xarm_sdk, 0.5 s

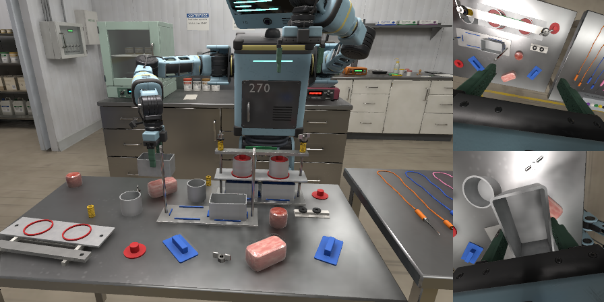R 457 -439 163, 0 -1 -100, -100 1 0, 70. L 495 55 502, 0 0 -100, 0 100 0, 110. Base. Camera 1467 -91 587, -93 -8 -35, -8 100 0
right.set_servo_cartesian([456.9, -439.2, 163.1, -179.9, -0.4, -90.4])
right.set_gripper_position(539)
left.set_servo_cartesian([495.3, 55.4, 501.9, -179.9, 0.1, 180.0])
left.set_gripper_position(850)
base.move(0.0, 0.0, 0.0)

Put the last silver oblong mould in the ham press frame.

right.set_servo_cartesian([506.6, -321.1, 178.4, -179.9, 0.1, -89.5])
right.set_gripper_position(438)
left.set_servo_cartesian([495.3, 55.7, 502.6, -179.8, 0.2, 180.0])
